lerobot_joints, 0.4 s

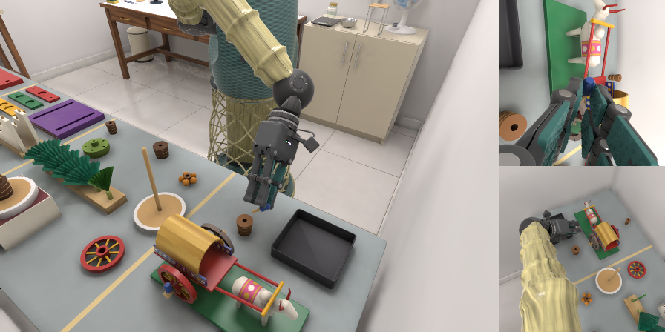R joints 126 -2 42 89 78 56 48, 910 88 162, 72 -23 -66, 43 -60 68, 11. Torso joints 548. Camera 1322 95 581, -77 -6 -64, -8 100 2
{"j1.pos": 126.1, "j2.pos": -1.8, "j3.pos": 42.1, "j4.pos": 88.9, "j5.pos": 77.9, "j6.pos": 56.5, "j7.pos": 48.0, "grip.pos": 10, "t1.pos": 547.8}

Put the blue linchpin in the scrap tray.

{"j1.pos": 124.5, "j2.pos": -4.9, "j3.pos": 44.3, "j4.pos": 82.9, "j5.pos": 87.0, "j6.pos": 55.4, "j7.pos": 1.1, "grip.pos": 6, "t1.pos": 547.8}
